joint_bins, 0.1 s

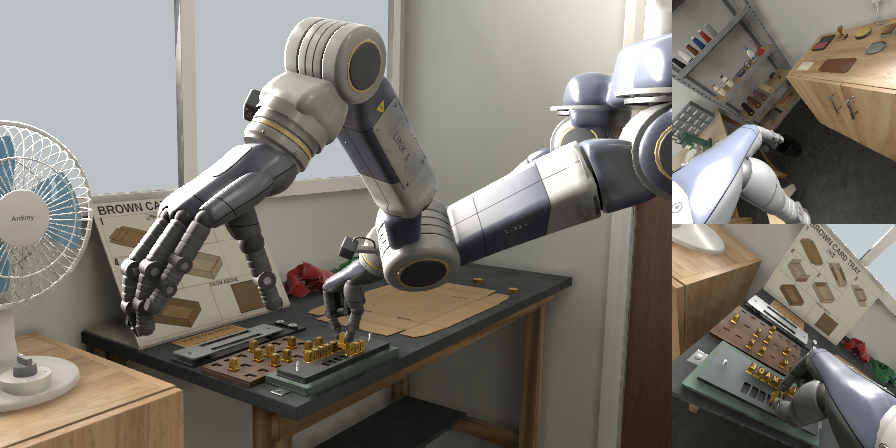R joints 28 53 -85 100 16 -105 93, 485 -116 69, 1 0 -100, 82 -57 1, 0, tips 15 34 124, 16 55 125, 7 44 64, -10 41 57, -22 41 52. L joints -4 70 48 90 -47 -95 -22, 522 457 263, 0 0 -100, -77 -64 0, 96, tips 15 12 123, 21 -106 124, 4 -106 125, -13 -107 122, -28 -104 102. Torso joints 570. Base. Camera 337 976 406, 15 -98 -13, -99 -15 1

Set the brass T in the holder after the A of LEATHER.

129 126 126 127 126 130 128 0 128 128 128 128 128 128 128 128 128 128 128 128 128 129 127 128 128 128 128 128 128 128 255 128 128 128 128 128 128 128 128 128 128 128 128 128 128 128 128 128 128 128
